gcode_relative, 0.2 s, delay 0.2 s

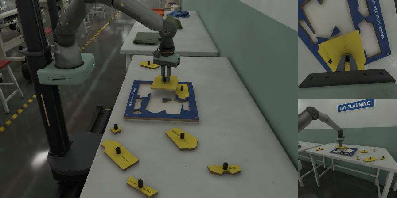R 592 -255 74, 0 0 -100, -93 37 0, 13. Base. Camera 588 -1271 541, -6 87 -49, 100 7 0

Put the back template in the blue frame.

G91 G1 X-0.8 Y-1.0 Z-9.6 A0.0 B0.0 C0.4 S0.0
